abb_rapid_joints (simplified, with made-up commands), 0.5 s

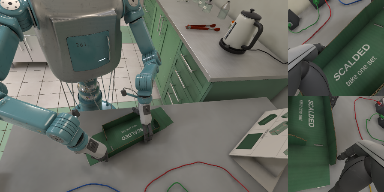R joints 72 36 -73 80 73 -65 -7, 557 -180 50, -16 -16 -97, 66 71 -23, 71, tips 15 -12 123, 15 104 124, 6 44 74. L joints 44 15 -46 94 23 -85 40, 516 65 22, -17 -5 -98, -97 15 16, 96, tips 15 37 106, 21 -130 107, 4 -130 109. Torso joints 307. Base. Camera 824 -227 695, -50 46 -74, 55 82 14
T_ROB_R: MoveAbsJ [71.9,36.0,-72.6,79.8,73.1,-64.8,-6.7], v10, fine, tool0;
T_ROB_R: g_MoveTo 71.5;
T_ROB_R: Set_thumb [15.2,-12.4,123.0];
T_ROB_R: Set_index [15.2,104.3,124.2];
T_ROB_R: Set_middle [6.0,43.8,73.9];
T_ROB_L: MoveAbsJ [43.9,14.7,-45.6,94.4,22.5,-85.3,39.5], v10, fine, tool0;
T_ROB_L: g_MoveTo 96.0;
T_ROB_L: Set_thumb [15.0,36.7,105.8];
T_ROB_L: Set_index [21.2,-130.2,106.8];
T_ROB_L: Set_middle [4.4,-130.2,108.6];
Set_torso [307.0];
Set_base [0.0,0.0,0.0];

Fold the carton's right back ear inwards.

T_ROB_R: MoveAbsJ [70.6,37.7,-76.0,94.8,66.5,-65.9,6.8], v150, fine, tool0;
T_ROB_R: Set_thumb [15.7,-11.8,123.3];
T_ROB_R: Set_index [15.0,105.2,123.9];
T_ROB_R: Set_middle [6.0,43.8,73.5];
T_ROB_L: MoveAbsJ [43.1,15.1,-45.9,94.5,21.6,-83.6,39.5], v10, fine, tool0;
T_ROB_L: Set_thumb [14.9,32.6,108.8];
T_ROB_L: Set_index [21.9,-129.0,107.9];
T_ROB_L: Set_middle [4.5,-130.3,108.5];
Set_torso [306.2];
